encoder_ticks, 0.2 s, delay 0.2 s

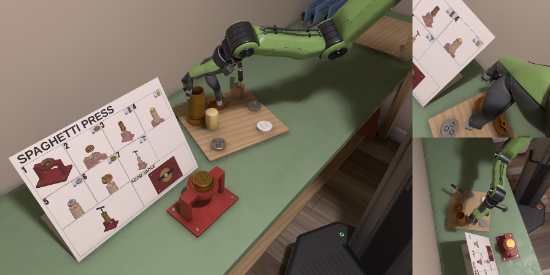R joints 7 28 102 -85 48, 489 -381 207, -4 -1 -100, 70 -72 -1, 84, tips 15 -3 125, 20 95 127, 4 97 125, -12 98 122. Torso joints 899. Base. Camera 756 366 796, -25 -68 -68, -94 35 -1
2122,2362,3207,1085,2591,84,15,-3,125,20,95,127,4,97,125,-12,98,122,899,0,0,2048

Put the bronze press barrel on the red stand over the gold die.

2109,2470,3133,1052,2807,81,15,2,126,21,101,125,4,95,125,-12,98,122,899,0,0,2048
